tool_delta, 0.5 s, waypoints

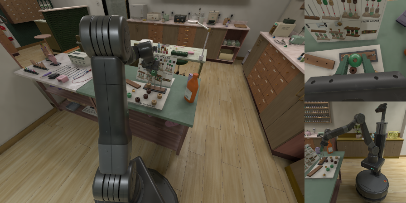R 8 423 757, 18 87 46, 93 0 -36, 34. Base. Head -32 43. Camera 594, 0 68 73, 100 0 0

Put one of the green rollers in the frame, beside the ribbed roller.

R513509503500501499490 B500500500 E501500
